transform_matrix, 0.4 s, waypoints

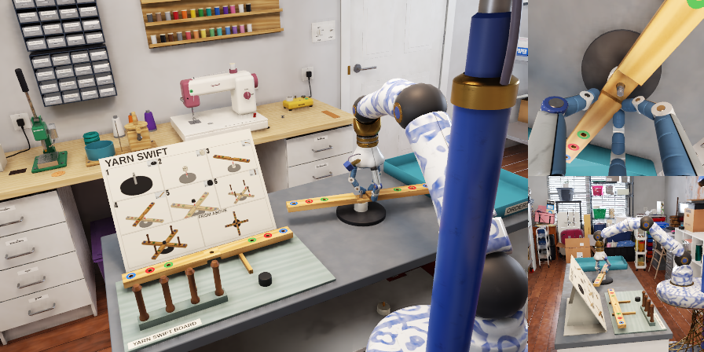R 610 -28 63, -3 -4 -100, 100 4 -3, 27, tips 0 -34 147, 9 12 142, -10 11 142. Base. Camera -421 426 641, 90 -13 -42, -18 -98 -8
matrix: -0.037 0.999 -0.034 0.610 0.999 0.036 -0.038 -0.028 -0.037 -0.035 -0.999 0.063; gripper: 0.027; thumb: 0.000 -0.034 0.147; index: 0.009 0.012 0.142; middle: -0.010 0.011 0.142
base: 0.000 0.000 0.000

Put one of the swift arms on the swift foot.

matrix: 0.003 1.000 -0.022 0.609 1.000 -0.003 -0.020 -0.030 -0.020 -0.021 -1.000 0.063; gripper: 0.029; thumb: 0.000 -0.035 0.147; index: 0.010 0.013 0.142; middle: -0.011 0.012 0.142
